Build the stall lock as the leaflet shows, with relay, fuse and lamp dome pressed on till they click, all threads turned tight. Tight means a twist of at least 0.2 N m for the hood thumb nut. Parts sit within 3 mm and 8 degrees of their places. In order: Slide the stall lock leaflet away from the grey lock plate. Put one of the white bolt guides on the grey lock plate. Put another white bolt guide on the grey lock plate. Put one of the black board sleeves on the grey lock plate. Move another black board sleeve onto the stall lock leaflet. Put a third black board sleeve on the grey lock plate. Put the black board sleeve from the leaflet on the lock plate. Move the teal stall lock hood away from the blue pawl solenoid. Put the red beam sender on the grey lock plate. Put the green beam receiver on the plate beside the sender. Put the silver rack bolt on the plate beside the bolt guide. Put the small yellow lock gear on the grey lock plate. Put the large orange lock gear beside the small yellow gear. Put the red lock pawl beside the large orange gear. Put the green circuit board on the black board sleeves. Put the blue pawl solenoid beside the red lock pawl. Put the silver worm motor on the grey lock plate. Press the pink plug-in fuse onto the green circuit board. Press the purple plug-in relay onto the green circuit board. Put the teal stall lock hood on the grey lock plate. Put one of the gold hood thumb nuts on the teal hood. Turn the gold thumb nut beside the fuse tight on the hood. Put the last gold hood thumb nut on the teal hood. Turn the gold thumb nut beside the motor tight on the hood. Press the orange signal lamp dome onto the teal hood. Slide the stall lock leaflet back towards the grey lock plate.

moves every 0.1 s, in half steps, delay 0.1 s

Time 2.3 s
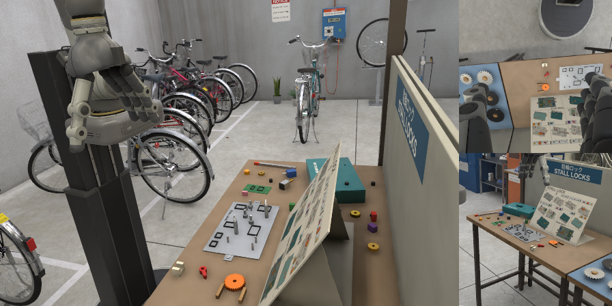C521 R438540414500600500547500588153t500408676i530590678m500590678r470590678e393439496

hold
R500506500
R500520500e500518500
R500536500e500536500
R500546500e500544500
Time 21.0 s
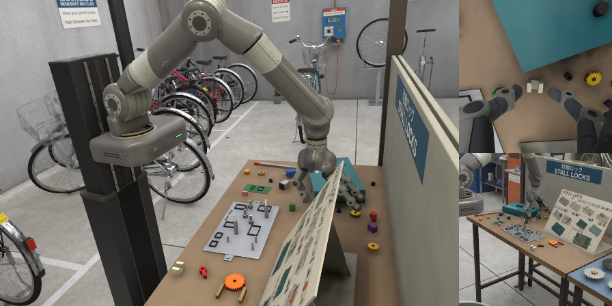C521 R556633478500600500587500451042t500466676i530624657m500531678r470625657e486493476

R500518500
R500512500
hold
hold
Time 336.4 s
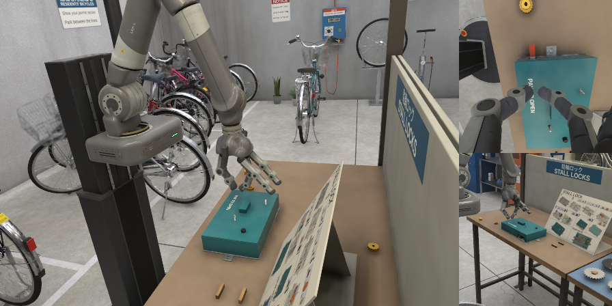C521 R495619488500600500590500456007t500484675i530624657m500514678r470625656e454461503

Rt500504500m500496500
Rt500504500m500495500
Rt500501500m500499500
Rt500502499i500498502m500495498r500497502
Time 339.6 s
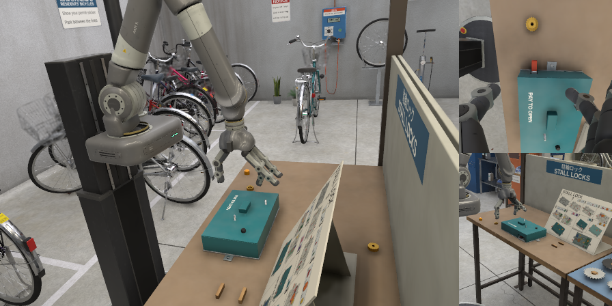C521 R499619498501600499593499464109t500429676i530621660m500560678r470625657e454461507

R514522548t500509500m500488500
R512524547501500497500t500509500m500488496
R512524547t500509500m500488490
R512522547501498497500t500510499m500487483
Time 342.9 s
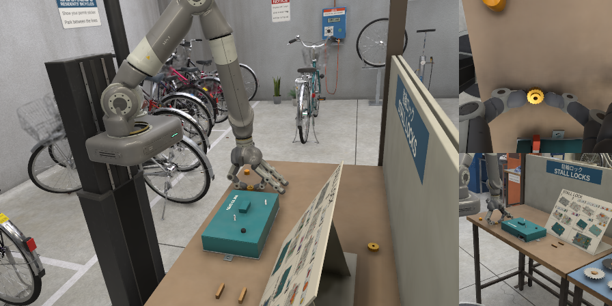C521 R506643524504600499594496466025t500475658i530625657m500523660r470625657e478479524

Rt500498500m500499500
Rt500500499i500498502m500497498r500497503
Rt500501498i500493506m500496497r500493506
Rr500493506
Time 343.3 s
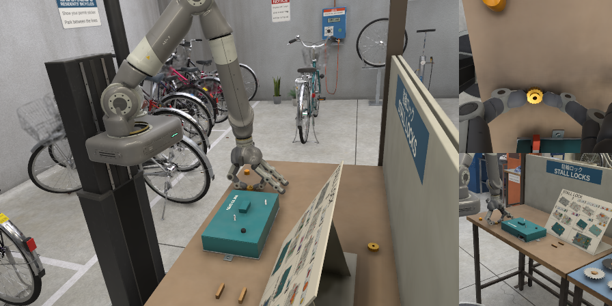C521 R506643524504600499594496466023t500475658i530625657m500521660r470625657e478478524

Rt500503499i500492506m500496499r500492506
Ri500492506r500492506
R500498500i500492506r500492506
R500496500t500503499i500492505m500496499r500492505
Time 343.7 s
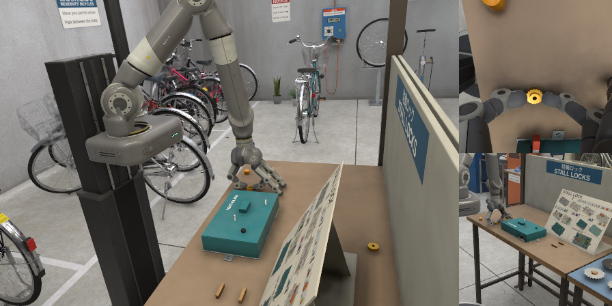C521 R506643524504600499594496466021t500475657i530615664m500519659r470615664e478479524

R500494500i500492505r500492505
R500492500t500503499
R500490500t500503499i500493504r500493504
R500486500m500496498
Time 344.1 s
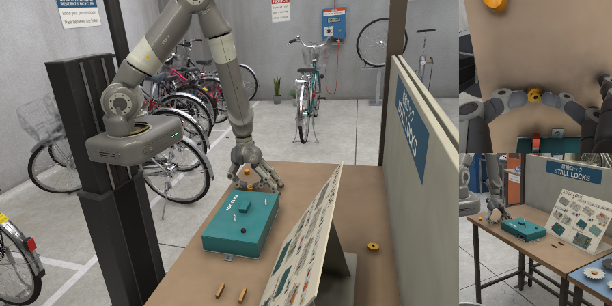C521 R506642524504600499594496466019t500476657i530607670m500519660r470607670e477478524

R500482500t500503499r500496502
R500482500i500497501m500495498r500497501
R500486500
R500488500
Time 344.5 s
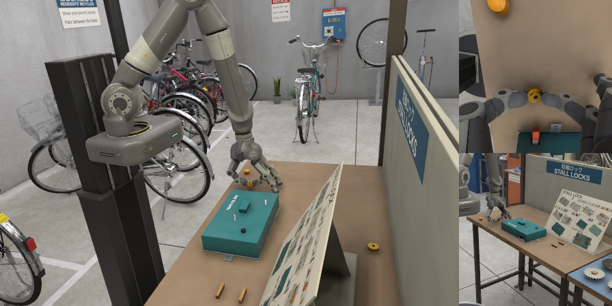C521 R506639524504600499594496466019t500477657i530601673m500519660r470601673e474475524

R499492498
R499496498
hold
hold
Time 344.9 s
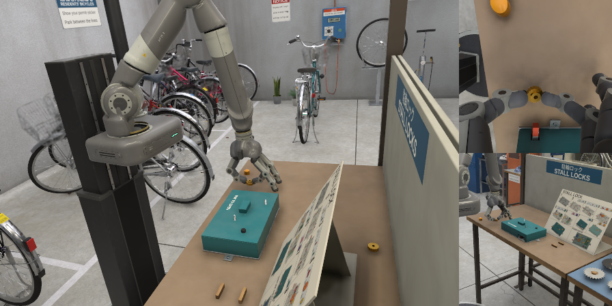C521 R506637524504600499594496466019t500477657i530600674m500519660r470600674e473474524

R500494500
R502486499
R503476498
R504470495
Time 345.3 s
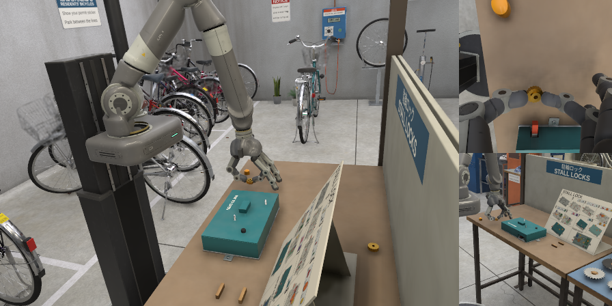C521 R507635524504600499594496466019t500477657i530600674m500519660r470600674e472473524

R507462488499500498500
R509456480
R507454467499500498500
R506458453498500497500
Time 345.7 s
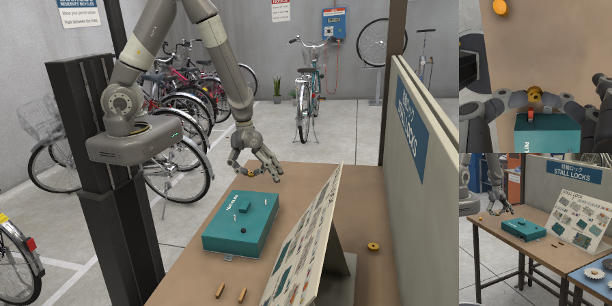C521 R508626521505600498594494466019t500477657i530600674m500519660r470600674e465467522

R504468443498500497500
R499476439
R496482436499502498500
R494488435498502497500
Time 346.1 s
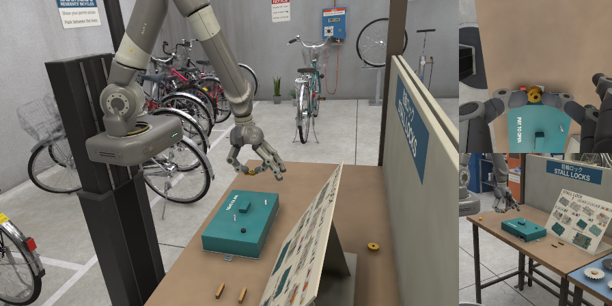C521 R509619508507600497594492466019t500477657i530600674m500519660r470600674e458463515

R491492434498500497500
R486496435
R485498433499500498500
R485498433
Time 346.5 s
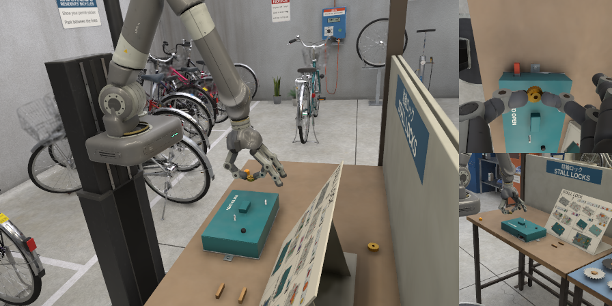C521 R506618493509600497593490466019t500477657i530600674m500519660r470600674e455462508

R485500436
R483504437
R484508442499500498500
R484510449
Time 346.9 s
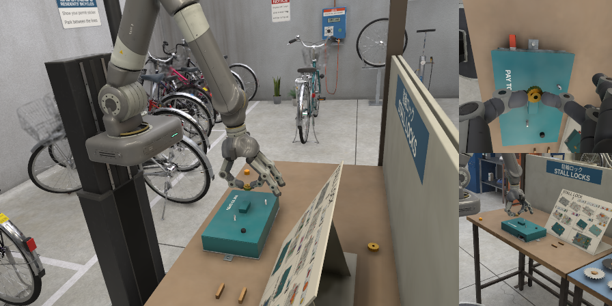C521 R503618479510599496593489466019t500477657i530600674m500519660r470600674e453462499

R487514461
R492518472
R495518484
R496514493
